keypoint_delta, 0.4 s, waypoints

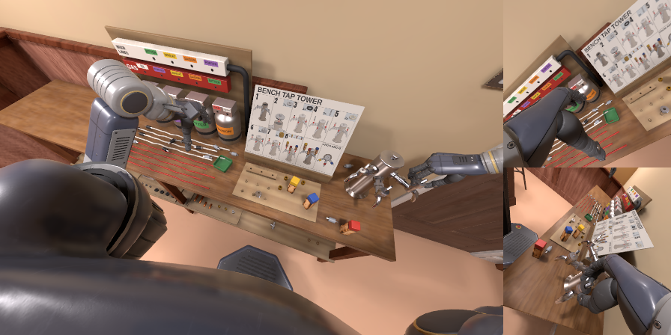R 553 491 251, 0 100 0, -91 0 42, 22, tips 16 27 124, 25 64 126, 6 64 125, -10 43 56, -22 42 51. L -162 373 358, 0 100 0, -33 0 -94, 96, tips 15 12 123, 21 -106 124, 4 -106 125, -13 -107 122, -28 -104 102. Base. Camera 1504, 0 85 53, 100 0 0

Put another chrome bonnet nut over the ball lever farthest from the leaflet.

R499503501487499506513499493t501517495i498490497m500494498r500500500l501499501 L500500500
